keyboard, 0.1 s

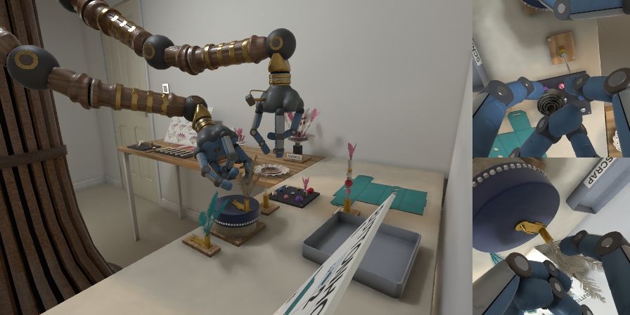R -5 216 610, 44 62 -65, 35 -79 -51, 0, tips 0 17 152, 27 0 179, 0 -24 111, -27 0 179. L 121 161 728, 0 100 0, -99 0 13, 0, tips 0 35 179, 24 -2 181, 0 24 133, -24 0 182. Base. Camera 356, -1 25 97, 100 3 0

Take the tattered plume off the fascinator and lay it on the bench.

R> d3 f6 s4
